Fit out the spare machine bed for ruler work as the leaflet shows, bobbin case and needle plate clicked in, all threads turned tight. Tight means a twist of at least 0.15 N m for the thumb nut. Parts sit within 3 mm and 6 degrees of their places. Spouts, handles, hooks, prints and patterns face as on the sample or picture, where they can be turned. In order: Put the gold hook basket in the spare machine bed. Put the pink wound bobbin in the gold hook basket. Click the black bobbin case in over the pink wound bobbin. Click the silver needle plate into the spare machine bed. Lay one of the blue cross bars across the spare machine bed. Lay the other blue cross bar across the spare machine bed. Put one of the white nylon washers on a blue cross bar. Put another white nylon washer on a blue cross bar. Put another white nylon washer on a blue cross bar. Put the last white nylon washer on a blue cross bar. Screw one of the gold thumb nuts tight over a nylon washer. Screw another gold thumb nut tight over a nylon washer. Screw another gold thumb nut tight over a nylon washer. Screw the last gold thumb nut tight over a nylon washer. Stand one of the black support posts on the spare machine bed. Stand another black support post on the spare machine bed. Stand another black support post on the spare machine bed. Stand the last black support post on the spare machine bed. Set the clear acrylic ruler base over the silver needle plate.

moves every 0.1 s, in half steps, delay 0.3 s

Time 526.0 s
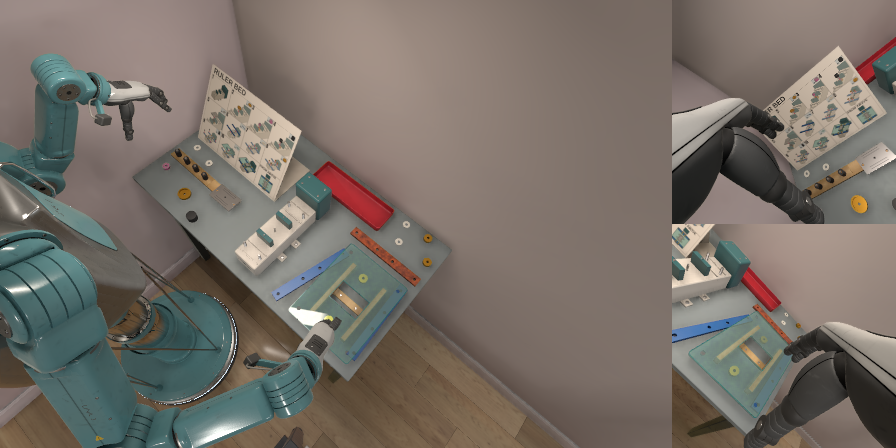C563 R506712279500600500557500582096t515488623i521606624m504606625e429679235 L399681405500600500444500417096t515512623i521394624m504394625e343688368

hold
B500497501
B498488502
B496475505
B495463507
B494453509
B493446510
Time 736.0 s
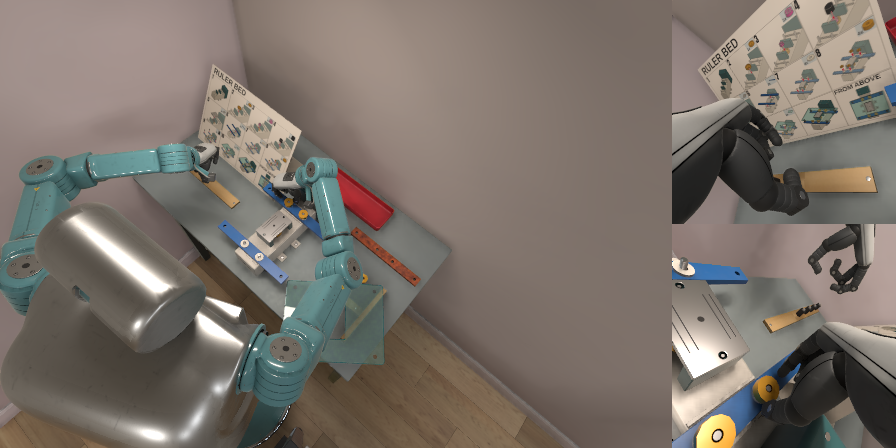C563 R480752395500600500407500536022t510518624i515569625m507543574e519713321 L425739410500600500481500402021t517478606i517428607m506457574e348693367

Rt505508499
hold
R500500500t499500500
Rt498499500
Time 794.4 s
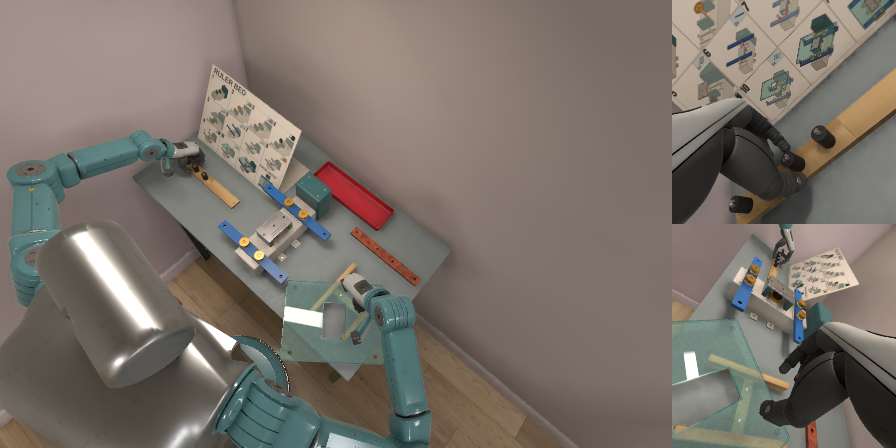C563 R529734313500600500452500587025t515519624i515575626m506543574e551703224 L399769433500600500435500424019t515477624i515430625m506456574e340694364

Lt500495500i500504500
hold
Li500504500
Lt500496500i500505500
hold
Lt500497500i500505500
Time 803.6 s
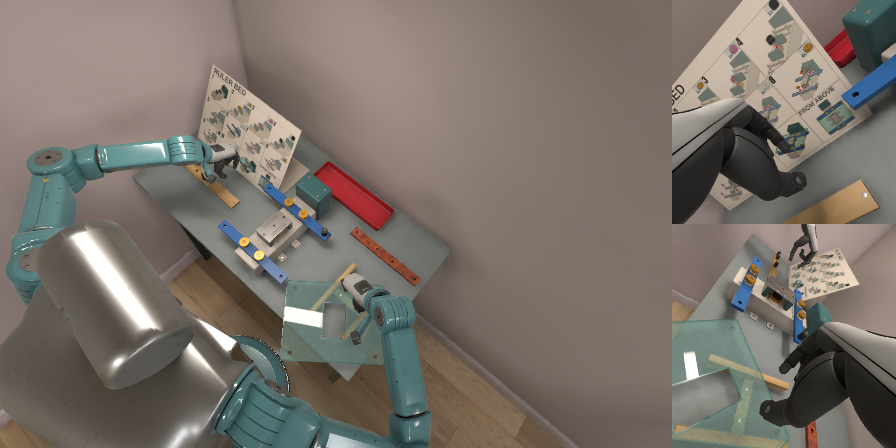C563 R529734312500600500452500587025t515519624i515575626m506543574e550703224 L430746418500600500443500418018t515476624i515430625m507456574e347689369

L408518557500496500500
L408518557500496500500e477490490
L409520555500496500500e484494491
L409524555500496500500e493500496
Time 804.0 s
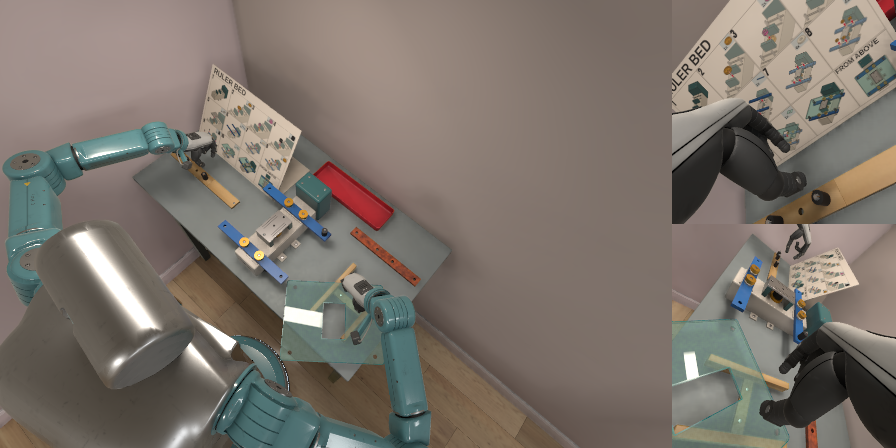C563 R529734312500600500452500587025t515519624i515575626m506543574e550703224 L411750430500600500445500416018t515476624i515430625m507456574e340688366

L416528551500496500500
L427528544
L446530532501498501500
L467530521
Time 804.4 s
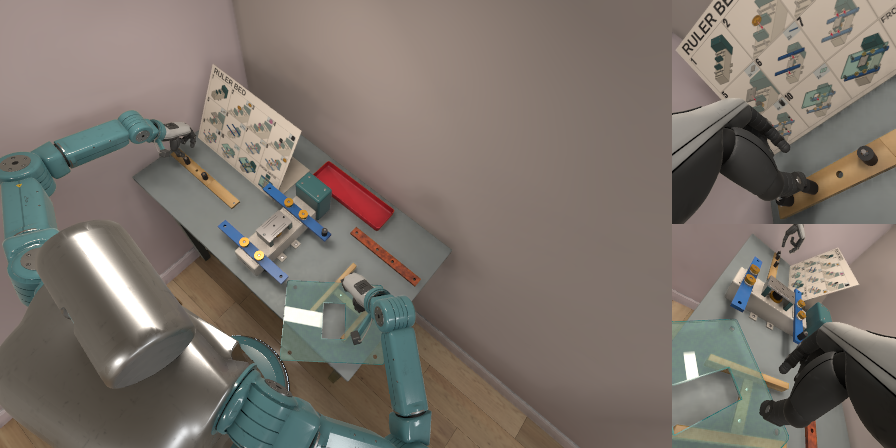C563 R529734312500600500452500587025t515519624i515575626m506543574e551703224 L391754442500600500448500415018t515476624i515430625m507456574e338688365

L482520511
hold
hold
hold
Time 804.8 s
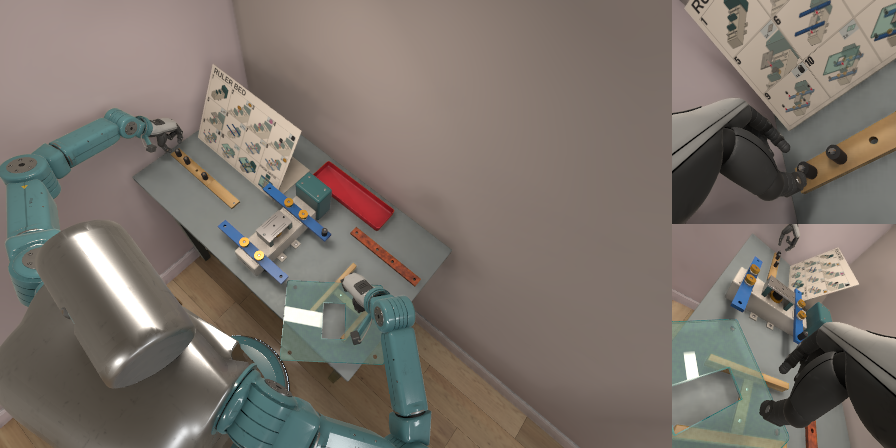C563 R529734313500600500452500587025t515519624i515575626m506543574e551703224 L381760448500600500449500414018t515476624i515430625m507456574e340691365

L504520501500498500500
L506540503
L507544501
L503534500
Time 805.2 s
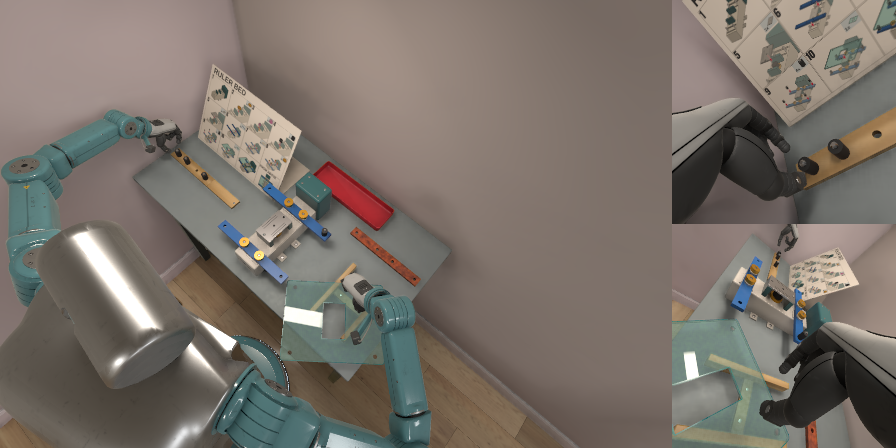C563 R529734312500600500452500587025t515519624i515575626m506543574e551703224 L381761448500600501449500414018t515476624i515430625m507456574e340691365

L500518500
L500506500
hold
hold
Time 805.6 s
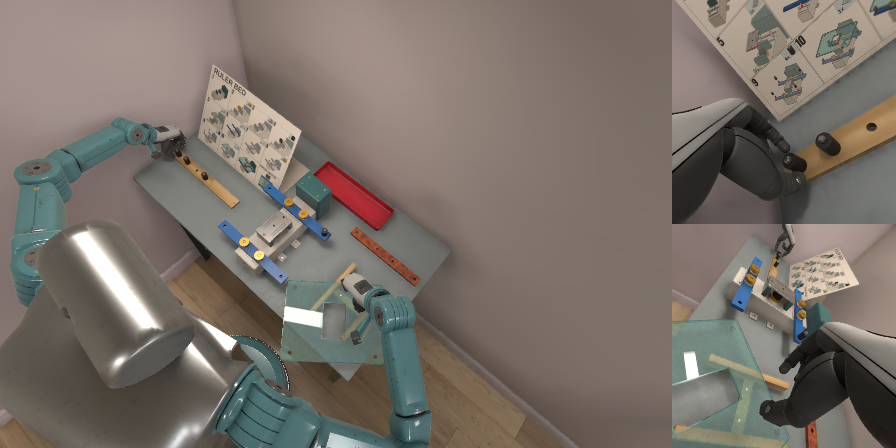C563 R529734313500600500452500587025t515519624i515575626m506543574e551703224 L382769448500600500449500414018t515476624i515430625m507456574e343695366

Lt500496500i500505500
hold
Li500505500
Lt500497500i500505500
Lt500497500i501505500
Li501505500
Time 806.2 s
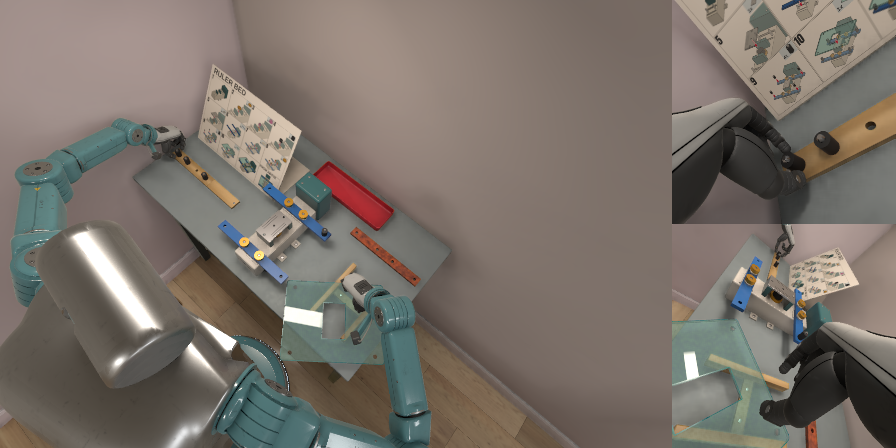C563 R529734313500600500452500587025t515519624i515575626m506543574e551703224 L382769448500600500449500414014t515474624i515433625m507456574e344695366

Lt500497500i501505500
Lt500501500i500502500
Lt500496499i500505498m500501499
Lt501491498i501509497m500500497
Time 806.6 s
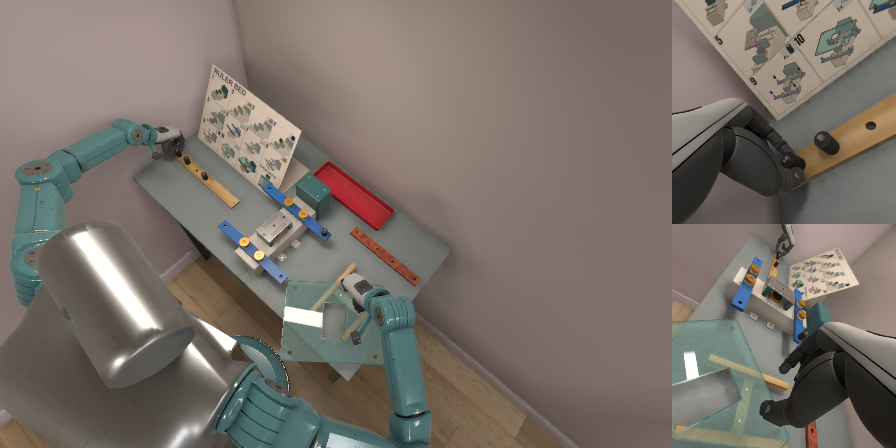C563 R529734313500600500452500587025t515519624i515575626m506543574e551703224 L382769448500600500449500414009t515471624i516439626m507456574e344695366

Lt501487496i502512495
Li502511496m500500497
L500492500t501487496i502512496m500500497
L500476500m500500497
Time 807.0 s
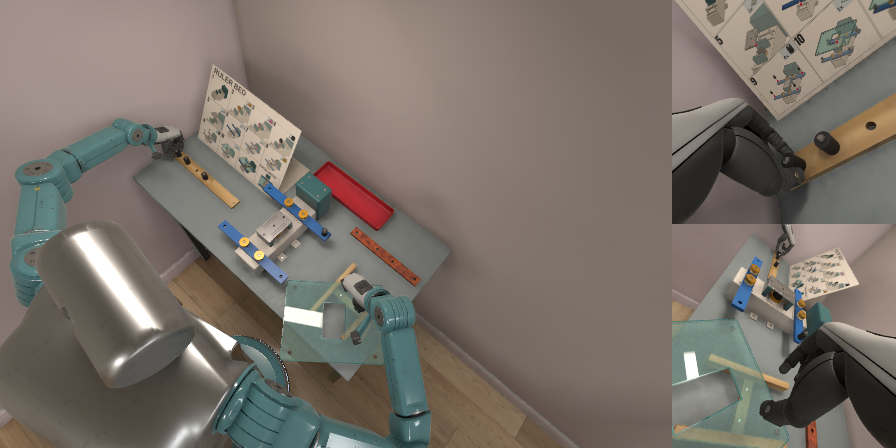C563 R529734313500600500452500587025t515519624i515575626m506543574e551703224 L382769448500600500449500414007t515471624i516441625m507456573e344695366

L508456497m500500497
L521440489t501488497m500500497
L540436480
L564440469m500500497
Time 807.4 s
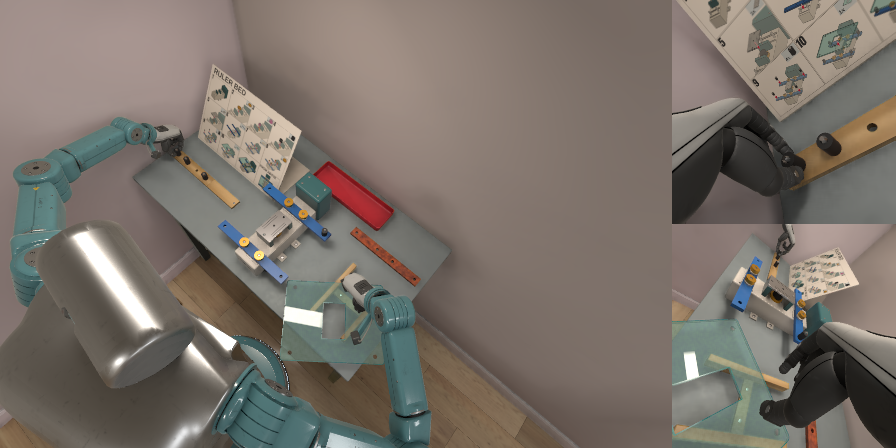C563 R529734313500600500452500587025t515519624i515575626m506543574e551703224 L382766448500600501449500414006t516469624i516441625m507456569e342693366

L583450459e499478504
L590460455m500500497e509480511
L594470453e518492513
L596478455e526500516
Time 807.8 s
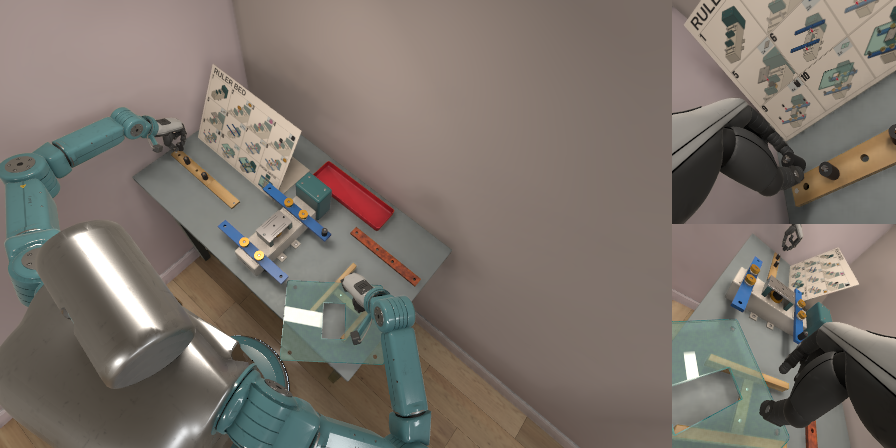C563 R529734312500600500452500587025t515519624i515575626m506543574e551703224 L390754444500600501449500414006t516469624i516441625m507456566e339689365

L597482453499500499500
L595484452
L597486453
L597490453499502499500
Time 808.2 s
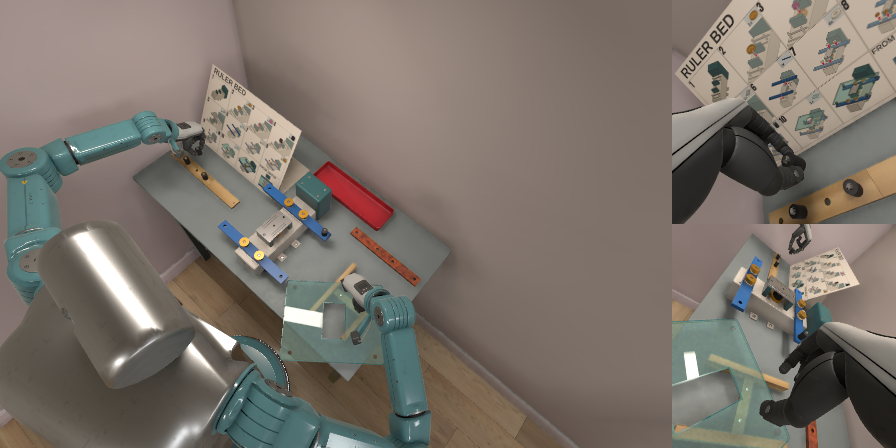C563 R529734313500600500452500587025t515519624i515575626m506543574e551703224 L410747435499600501449500414006t516469624i516441625m507456563e342686368

L598494452
L598496452
L598498452e573508518
L597500453e577506513
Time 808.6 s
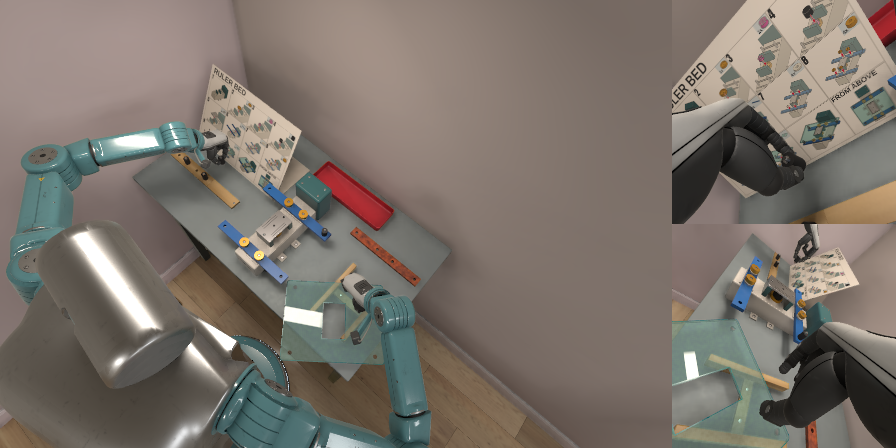C563 R529734313500600500452500587025t515519624i515575626m506543574e551703224 L430745425500600500449500414006t516469624i516441625m507456563e352688372

L591504456e575510509
L582510458e574512505
L565516467
L543518480
